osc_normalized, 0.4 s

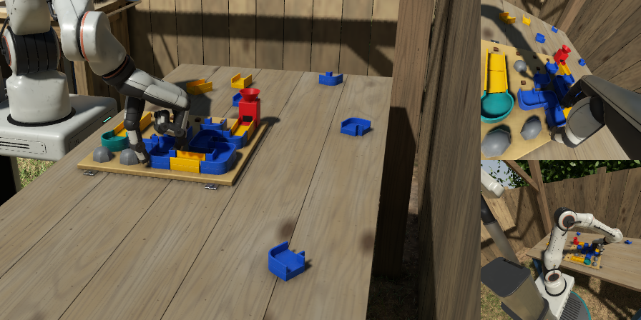R 492 -227 43, 0 0 -100, 69 73 0, 33, tips 21 29 176, 21 103 178, 9 64 89, -15 61 79, -31 59 72. Base. Camera 971 -1284 545, -26 87 -42, 96 28 -1

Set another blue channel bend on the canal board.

[0.262, -0.222, 0.261, -0.079, -0.070, -0.138, 0.41, 0.000, -0.013, 0.000, 0.000, 0.021, 0.000, 0.000, -0.008, 0.079, 0.004, -0.027, 0.053, -0.001, -0.015, 0.047, 0.000, 0.000, 0.000]
